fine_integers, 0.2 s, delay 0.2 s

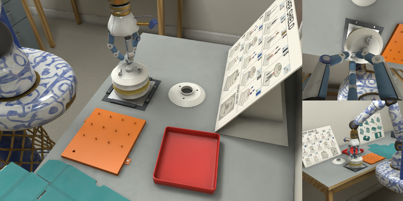R 383 179 115, 1 -1 -100, -33 -94 0, 21, tips 0 -19 147, 16 9 147, -16 9 147. Base. Camera 729 -473 614, -28 67 -69, 94 34 -6
38331,17855,11510,30911,-5287,125,2125,0,-1870,14663,1615,894,14665,-1626,929,14677,0,0,0

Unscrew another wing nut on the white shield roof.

38312,17661,10822,30639,-6906,99,1964,0,-1723,14662,1469,845,14663,-1471,824,14679,8,-12,0
